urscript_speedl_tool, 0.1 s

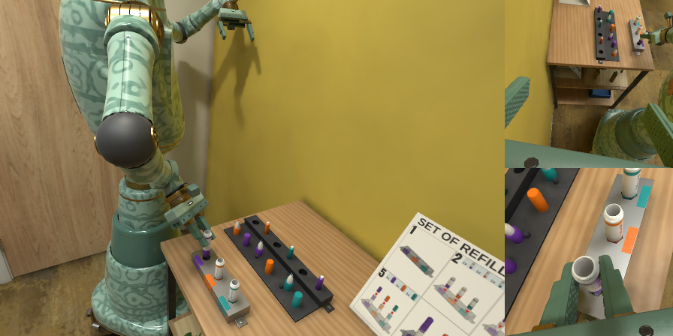R -56 537 586, 63 70 -32, -45 -1 -89, 21. L -48 72 1251, 33 64 -69, -91 3 -41, 110. Base. Camera 636, 6 46 88, 99 -12 0

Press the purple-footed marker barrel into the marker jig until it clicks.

speedl(in_tool([-0.028, -0.007, 0.024, -0.02, -0.06, -0.02]), a=5) # right
rq_move(255) # right
speedl(in_tool([0.000, 0.000, 0.000, 0.00, 0.00, 0.00]), a=5) # left
rq_move(0) # left
set_base([0.000, 0.000, 0.00])
